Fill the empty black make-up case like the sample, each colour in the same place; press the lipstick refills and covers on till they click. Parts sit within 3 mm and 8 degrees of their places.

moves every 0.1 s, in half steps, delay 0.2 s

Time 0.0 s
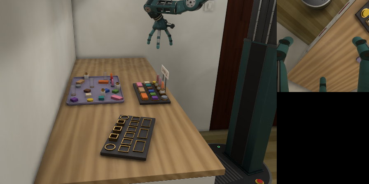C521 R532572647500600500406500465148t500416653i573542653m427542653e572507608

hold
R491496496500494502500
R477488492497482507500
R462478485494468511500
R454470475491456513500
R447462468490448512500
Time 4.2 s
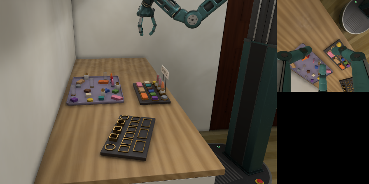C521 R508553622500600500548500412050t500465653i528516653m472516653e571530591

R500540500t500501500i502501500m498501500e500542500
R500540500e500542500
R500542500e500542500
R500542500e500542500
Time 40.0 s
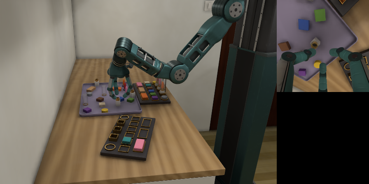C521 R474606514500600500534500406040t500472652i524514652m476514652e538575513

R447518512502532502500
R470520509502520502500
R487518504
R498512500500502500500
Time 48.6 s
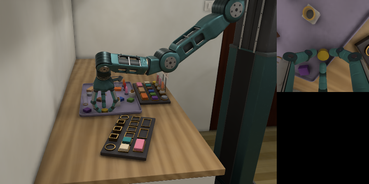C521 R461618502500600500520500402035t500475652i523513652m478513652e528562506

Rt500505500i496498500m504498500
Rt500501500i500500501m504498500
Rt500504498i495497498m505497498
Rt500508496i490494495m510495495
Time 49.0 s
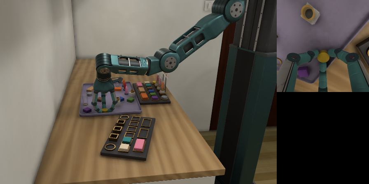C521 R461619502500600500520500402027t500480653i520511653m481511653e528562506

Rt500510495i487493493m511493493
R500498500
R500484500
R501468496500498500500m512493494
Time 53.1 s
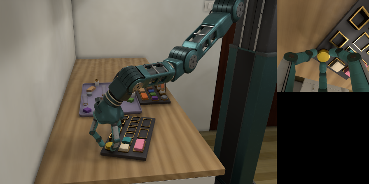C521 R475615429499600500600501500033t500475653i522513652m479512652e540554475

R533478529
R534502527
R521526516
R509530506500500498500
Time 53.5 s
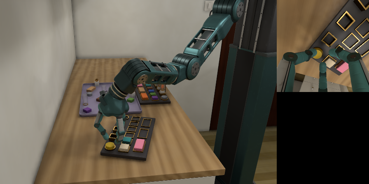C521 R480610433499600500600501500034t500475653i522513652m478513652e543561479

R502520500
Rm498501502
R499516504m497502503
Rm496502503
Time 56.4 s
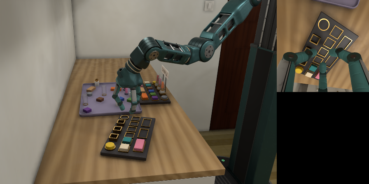C521 R492599470500600500598500481035t500475653i522513652m477513653e564549503

B463502466
B477501479
R494504497 B492501491
R493506495 B508500493
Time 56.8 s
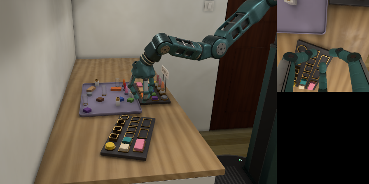C521 R505599494500600500595500467035t500475653i522513652m477513653e580550516

B523500482
R494504501 B536499468
R495504505 B547499456
B555498449
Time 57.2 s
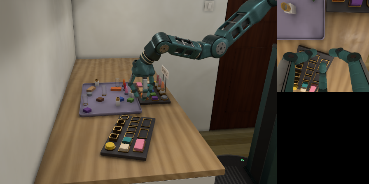C521 R501599498499600500593501464035t500475653i522513652m477513653e577549519

R495502503 B560497445
B562497444
B559497447
B553497453
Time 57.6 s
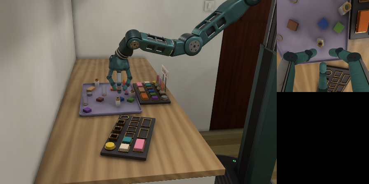C521 R473600522500600500587500452035t500475653i522513652m477513653e552550531

B544498461
B532499473
B518499484
R507496493
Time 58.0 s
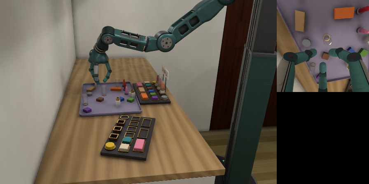C521 R446600551500600500579500439035t500475653i522513652m477513653e525549550

hold
R505496497
hold
hold
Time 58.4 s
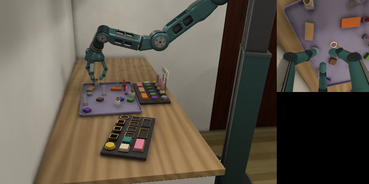C521 R444600555500600500578500437035t500474653i522513652m477513653e523550551

hold
hold
hold
R506488503500504500500t500501500i499499500m502499500
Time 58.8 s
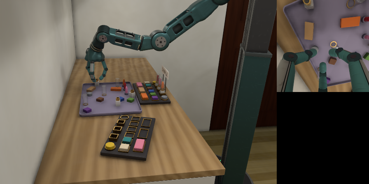C521 R444600555500600500578500437035t500474653i522513652m477513653e523549551

R510480512500510500500t500504498i495497498m505497498
R521486528500520500500t500501500i499500500m501499500
R535496541500532500500
R547502554500542500500
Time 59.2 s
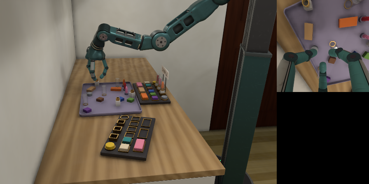C521 R445597555500600500576500435031t500476652i520512652m479512652e524550551

R554506559500548500500
R556510561500552500500
R554510561500552498500
R552510561500550498500
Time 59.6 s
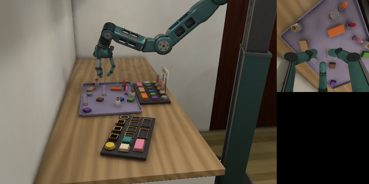C521 R456598568499600500550500413031t500476652i521512652m479512652e530557556

R548512556500546498500
R540516546500540498500
R530518534500530500500
R519518520500518500500
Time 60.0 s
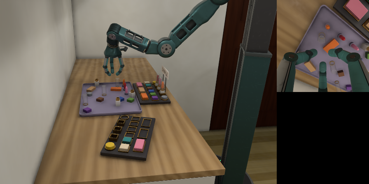C521 R466600579499600500520500402032t500476652i521512652m479512652e533560560

R508516510
R502510502
hold
hold
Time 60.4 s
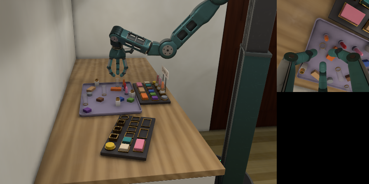C521 R470603584499600500505500400032t500476652i521512652m479512652e535562562

hold
R498516500
R496532499
R498538500
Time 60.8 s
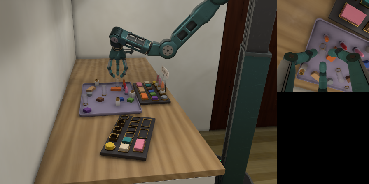C521 R470604584500600500505500400032t500476652i521512652m479512652e535562562

R500532500t500503500i498499500m502499500
R500522500t500505500i496498500m504498500
R500512500t500505500m504498500
R500506500t500505500i496498500m504497500
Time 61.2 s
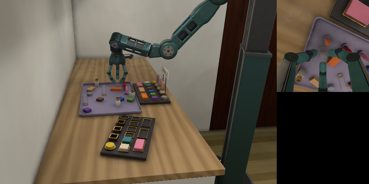C521 R470612584500600500505500400027t500478653i519511652m481511652e536562562

Rt500505500i496498500m504497500
Rt500501500i499500500m501500500
Rt500511494i486492492m515492492
Rt500522487i472484481m528484480
Rt500530480i464479470m536479469
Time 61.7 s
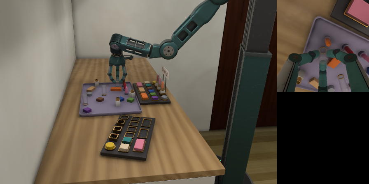C521 R470612584499600500505500400021t500482653i517510653m483510653e536562562

R500496498t500528481i465480471m535480470
R500482498t500528482m535480471
R500468492
R495466462500492500500
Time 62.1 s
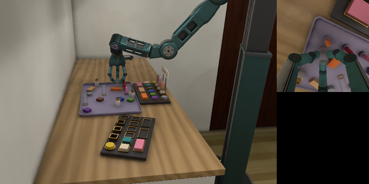C521 R470612584500600500505500400017t500485651i515509651m485508651e536562562

R491474427500482498500
R487486398500474498500
R484494381500472500500
R483500375500470500500
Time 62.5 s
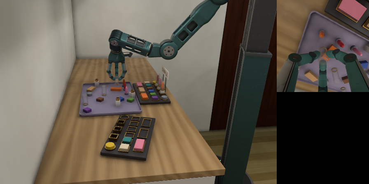C521 R469606576500600500511500401017t500485651i515509651m485508651e536562558

R483502373500470500500
R485504373500470500500
R485504375498470502500
R485504377498472502500
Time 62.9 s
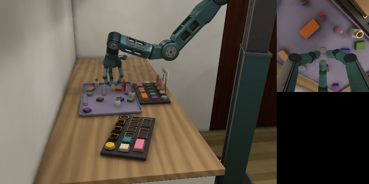C521 R465606546500600501535501406017t500485651i515509651m485508651e534559543

R485504385500476500500
R488508404500480500500
R491514429498486500500
R495516460498492500500
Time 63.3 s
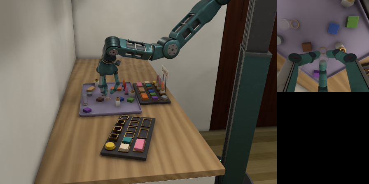C521 R462607524500600501551501414017t500485651i515509651m485508651e532554534

R499516484
R500516498
R500516500t500521488i472484480m528484480
R500510502t500507497i490494495m510494495
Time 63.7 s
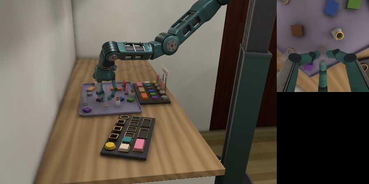C521 R461610513500600501557500418017t500485651i515509651m485508651e530549528

R500506500t500499500i500500501m500500501
Rt500499500i501501500m499500500
Rt500499499i501501499m499501499
Rt500499499i501501499m499501499
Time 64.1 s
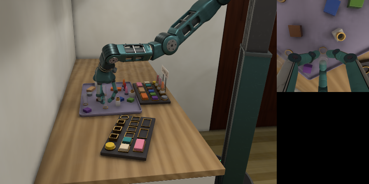C521 R461613513500600500557500418019t500483652i516509652m484509652e530549528

Rt500497499i502501499m498501499
R500498500i502501500m498501500
R500482500t500498500m498501500
R500464502t500496501i504502501m496502501
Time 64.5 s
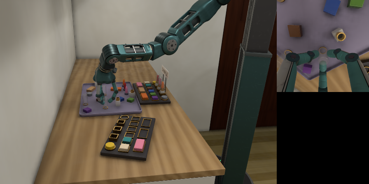C521 R461613513500600500557500418025t500480651i518511651m482510651e530549528

R501440504t500490502i508505501m491505501
R501426515500506500500t500489502i509505501m491505501
R504438554500522500500
R508462595500538500500t500497500
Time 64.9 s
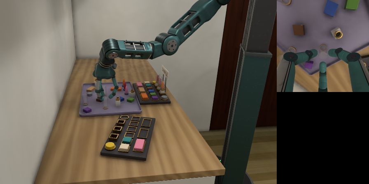C521 R461605514500600500557500418035t500474652i522513652m478513652e530550529

R512490620500548500500
R511508624500552500500
R511520624500552498500
R511524622500552498500
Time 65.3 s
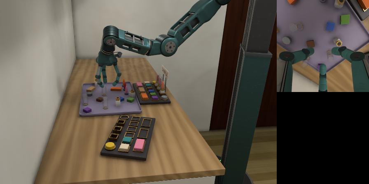C521 R463596531499600500536500407049t500467653i528516653m472516653e530553536

R512530618502552498500
R512534610502548500500
R508538585500536500500
R506540556500524500500
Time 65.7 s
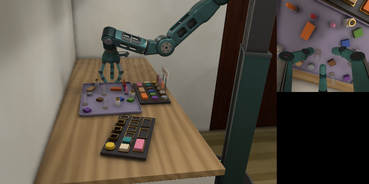C521 R465601557500600500498500400049t500467653i529516653m472516653e529555549

R503534527502512500500
R500524508502504500500
hold
R500502500
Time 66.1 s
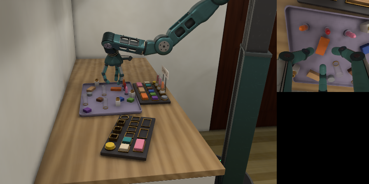C521 R467609570500600500478500402049t500467653i529516653m472516653e529556555

hold
hold
R500514500
R500526500
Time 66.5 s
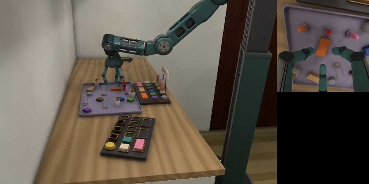C521 R466611570500600500478500403049t500467653i529516653m472516653e529556556

R500532500
R500530500t500503500i497498500m503498500
R500522500t500505500i495497500m505497500
R500512500t500505500i495497500m505497500
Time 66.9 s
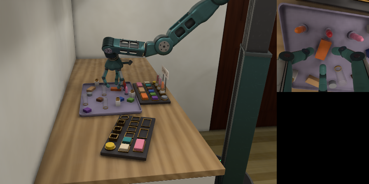C521 R466615570500600500478500402049t500467653i529516653m472516653e529556556

Rt500505500i495497500m505497500
Rt500505500i495497500m505497500
Rt500505500i495497500m505497500
Rt500500499i499499500m503498500
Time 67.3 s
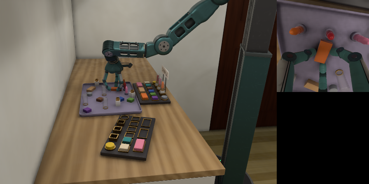C521 R466619570500600500478500402036t500474653i523513653m477513653e528556556

Rt500505498i494496497m506496497
Rt500509496i489493494m511494494
R500498500t500512495i486492493m513492493
R500484500m511493495
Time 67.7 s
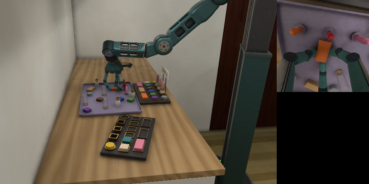C521 R467619570500600500478500402032t500475652i521512653m480511653e529556556

R500464500m510494495
R500440498500498500500
R504426491500492500500i488492494m510494495
R512432468500474498500
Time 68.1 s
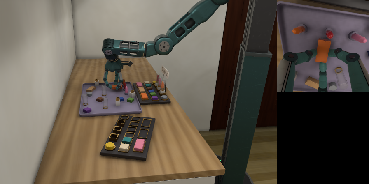C521 R466615570500600500478500402028t500476652i519511652m482510651e529556556

R523452441500456498500i489492494
R530474428500448500500i489492494
R533488425500446500500t500512496i489492495
R533498423500446500500i489492495m509493496
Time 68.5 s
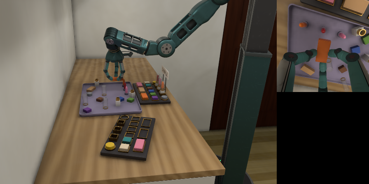C521 R470601562500600500501500400028t500476652i519511652m482510651e535561550

R534504419500444500500i489491495m509493496
R536506415498444498500i489491494m509493495
R539508410498446498500i489491494m509493495
R541508400500448500500i489491494m509493495
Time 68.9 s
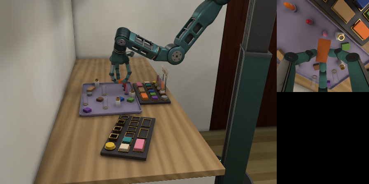C521 R476600547499600501535501406028t500476652i519511652m482510652e542566546

R545508392500448500500i489491494m509493495
R548510387498454500500i489491494m509493495
R548510387498460500500i490490494m509493495
R548508387498468500500i490490494m509493495
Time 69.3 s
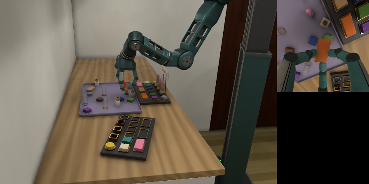C521 R486602523500600501572501431028t500476652i519511652m482510651e554570538

R548508387498476500500t500512495i490490494m508493495
R546508387498482500500i490490495m508493496
R546510389500486500500i490490494m508492496
R545510390500490500500i490490494m508492496
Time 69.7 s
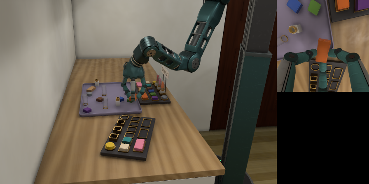C521 R495604502500600500585500447028t500476652i519511652m482510651e557570531

R544510396498494500500i490490494m508492496
R536512415498496500500i490490494m508492496
R526516438498496500500i490489494m508492496
R515518466i490489495m508492496
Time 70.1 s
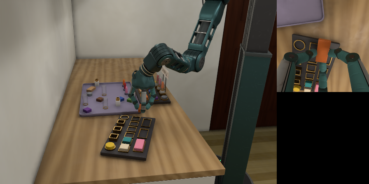C521 R506607476500600501589500454028t500476652i519511652m482510652e560565518

R507518487i491489495m508492496
Ri491489494m508492496
Ri490489494m507492496
Ri491489494m507492496
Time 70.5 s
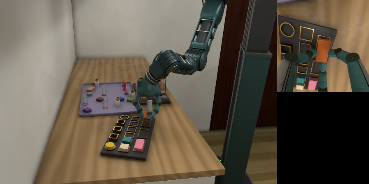C521 R509610469500600500589500455028t500476652i519511652m482510652e561564515

Ri491489494m507492496
R500500500500502500500i491489494m507492496
R496502499500508500500i491489495m507492496
R494506499500512500500i491489495m507492496
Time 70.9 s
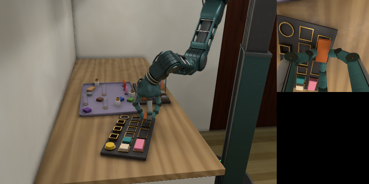C521 R509610469500600500589500455028t500476652i519511652m482510652e561564515

R496512499500510500500i491489495m507492496
R498518500i491489494m507492496
R500518500i491489494m506492496
R500516500t500509496i493492496m505494497
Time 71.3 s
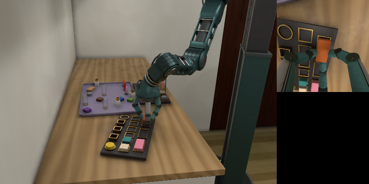C521 R508612469500600500586500449028t500476652i519511652m482510652e560563514

R502510500t500503499i498497499m502498499
R500504500t500499500i501500500m499500500
Rt500499500i501501500
Rt500499500i502501500m498501500
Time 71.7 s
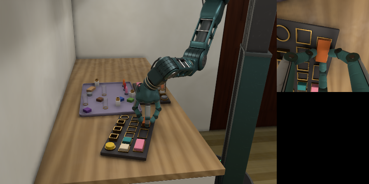C521 R508615469500600500586500449030t500475653i520511652m481511652e560563515

Rt500498500i502501500m498501500
Rt500496499i504503500m495503500
Ri504502500
Rt500499500m496502500
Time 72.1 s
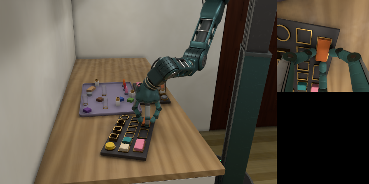C521 R508615469500600500586500449036t500472652i522513652m479512652e560563515

R500498500
R500484500
R498468502
R484456517500498500500
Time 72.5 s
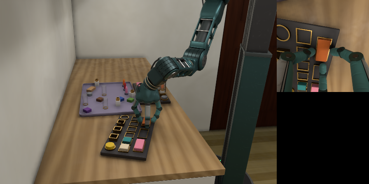C521 R508615469500600500586500449042t500471652i525514652m475514652e560563515

R469454537500496500500
R448464561500494500500
R432478581500490500500
R424490589502490500500
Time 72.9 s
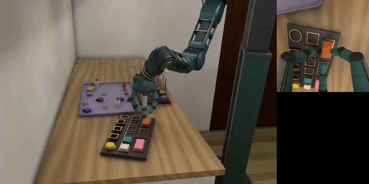C521 R503606474500600500587500451042t500471652i525515652m475515652e558563516

R422496589502490500500
R422498587500488500500
R422500587500488500500
R422500589500488502500
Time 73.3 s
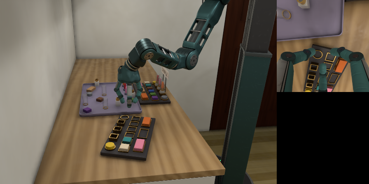C521 R485604495500600500591500459042t500471652i525515652m475515652e551565527

R422498589500488502500
R424500589500486500500
R424500587500486500500
R427506586500486502500
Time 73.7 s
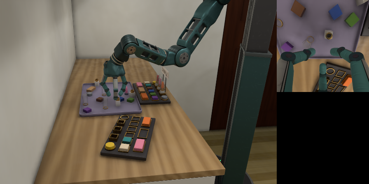C521 R471604512500600500594500466042t500471652i525515652m475515652e545564534

R430512580502486502500
R446522561502488502500
R464530542500492502500
R482528521
